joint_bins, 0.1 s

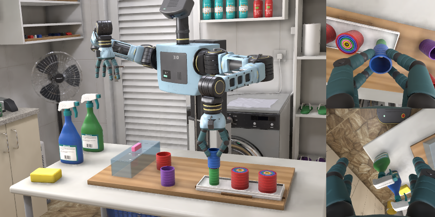R joints 113 52 -83 118 114 -105 -20, 373 -170 1168, 0 0 -100, 0 100 0, 112, tips 19 -66 131, 19 66 131, -19 66 131, -19 -66 131. L joints 85 88 -89 85 -90 87 -53, 404 557 977, -2 0 -100, 65 -76 -1, 18, tips 19 17 130, 19 -18 130, -19 -19 131, -19 19 131. Torso joints 735. Base. Camera 1339 1514 1414, -59 -78 -21, -79 61 -4

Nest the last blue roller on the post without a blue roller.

128 128 128 128 128 128 128 255 128 128 128 128 128 128 128 128 128 128 128 128 125 127 126 127 128 123 128 9 128 128 128 129 127 129 129 128 128 129 129 128 128 128 128 128
